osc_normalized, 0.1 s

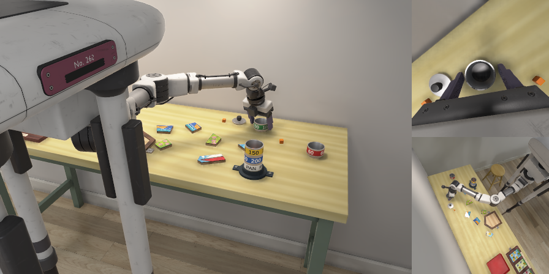R 905 -257 26, 32 -14 -94, -37 -93 1, 77. Base. Camera -331 -491 663, 81 31 -49, 35 -94 -1

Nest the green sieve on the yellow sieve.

[0.000, 0.000, 0.000, 0.000, 0.000, 0.000, 0.13, 0.000, 0.000, 0.000]
